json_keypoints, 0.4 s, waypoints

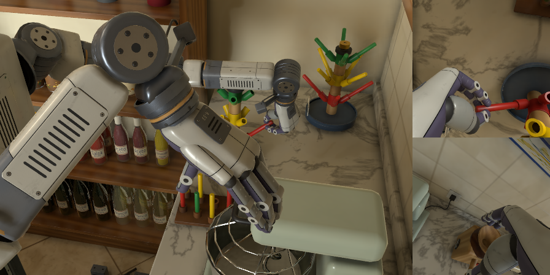R 619 -87 555, 0 0 -100, 100 0 0, 96, tips 15 -12 123, 21 106 124, 4 106 125, -13 107 122, -28 104 102. L 527 598 152, -58 45 -68, -71 14 69, 3, tips 14 -35 123, 24 -51 124, 5 -55 125, -10 -43 56, -22 -42 51. Base. Camera 740 -461 969, -28 72 -63, 93 36 -1
{"right": {"points": [619.5, -87.5, 674.7, 561.4, -87.4, 554.7, 677.4, -87.4, 554.6], "thumb": [14.9, -12.0, 123.1], "index": [21.1, 105.6, 124.2], "middle": [3.9, 106.3, 125.3], "ring": [-12.6, 106.7, 121.6], "little": [-28.1, 104.4, 102.2]}, "left": {"points": [596.3, 543.9, 233.8, 518.7, 599.6, 160.3, 534.9, 596.3, 144.3], "thumb": [13.6, -34.9, 123.4], "index": [23.7, -50.6, 124.0], "middle": [4.6, -55.1, 124.8], "ring": [-9.9, -42.9, 56.2], "little": [-21.8, -41.5, 51.0]}, "base": [0.0, 0.0, 0.000]}

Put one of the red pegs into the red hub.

{"right": {"points": [618.9, -86.5, 675.1, 560.8, -86.5, 555.1, 676.8, -86.5, 555.1]}, "left": {"points": [598.0, 548.5, 234.9, 520.2, 602.1, 160.2, 534.3, 599.4, 146.3], "thumb": [15.9, -49.6, 118.6], "index": [22.9, -47.9, 123.4], "middle": [5.6, -43.6, 118.9], "ring": [-10.1, -42.4, 55.9], "little": [-21.5, -41.5, 50.9]}, "base": [0.0, -0.1, 0.000]}
